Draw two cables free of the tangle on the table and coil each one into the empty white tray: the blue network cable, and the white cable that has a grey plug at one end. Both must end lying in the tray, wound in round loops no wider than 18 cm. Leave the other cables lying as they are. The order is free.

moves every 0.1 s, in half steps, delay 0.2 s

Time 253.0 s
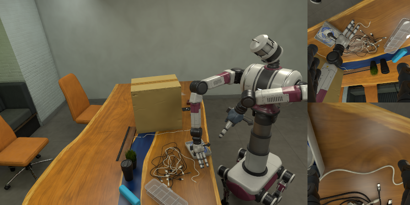C527 R562778541505598479522479405126t500424645i523602630m500574647r477603629e567646580 L590676495467591524442500419126t500576645i523426647m500426647r477426647e684606456

R501502512
R501500512t500499500
R502500510502500500500
R502502506
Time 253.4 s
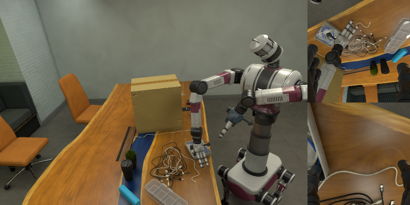C527 R563778543505598479522479405126t500425645i523602630m500574647r477603629e567646581 L590676495467591524442500419126t500576645i523426647m500426647r477426647e684606456

hold
hold
hold
hold
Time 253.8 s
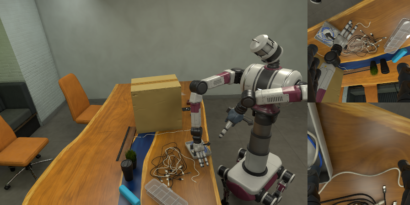C527 R563778545504598480522480405126t500424645i523602630m500574647r477603629e567646581 L590676495467591524442500419126t500576645i523426647m500426647r477426647e684606456

R500496498
R500494494
R498494490498500500500
R497496486
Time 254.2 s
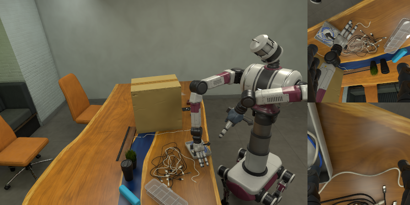C527 R563778545504598480522480405126t500424645i523602630m500574647r477603629e567646581 L590676495467591524442500419126t500576645i523426647m500426647r477426647e684606456

R497500486
R499504486
R500508492
R500510500
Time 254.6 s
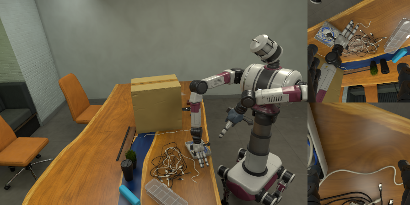C527 R563777542504598479522479405126t500424645i523602630m500574647r477603629e567646580 L590676495467591524442500419126t500576645i523426647m500426647r477426647e684606456

R502506506
R504502510
R505502512
R503502512
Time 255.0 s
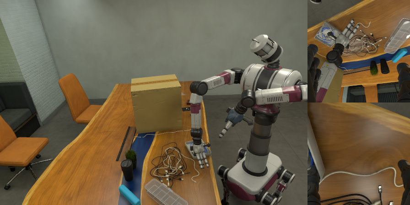C527 R563779541505598479522479405126t500424645i523602630m500574647r477603629e567647580 L590676495467591524442500419126t500576645i523426647m500426647r477426647e684606456

R503502512
R503502512
R505502512
R505500512
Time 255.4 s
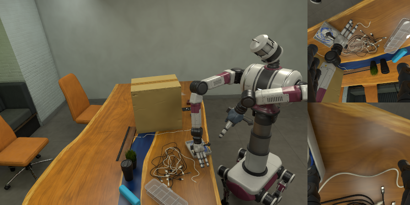C527 R563779544504598480522479405126t500424645i523602630m500574647r477603629e567646580 L590676495467591524442500419126t500576645i523426647m500426647r477426647e684606456

R504496510
R502490508t500501500
R498482500
R496476494
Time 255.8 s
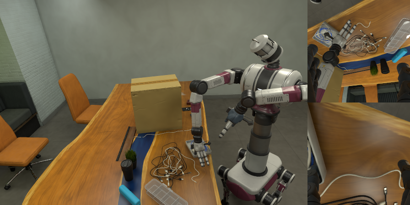C527 R565779546504598480522479405126t500424645i523602630m500574647r477603629e567645581 L590676495467591524442500419126t500576645i523426647m500426647r477426647e684606456

R496472490t500499500
R496468492t500499500
R500460508
R503450524
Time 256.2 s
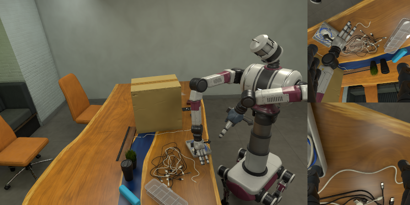C527 R564774545504598479522479405126t500425645i523602630m500574647r477603629e567641581 L590676495467591524442500419126t500576645i523426647m500426647r477426647e684606456

R506440536
R506438540
R506448534
R505464524
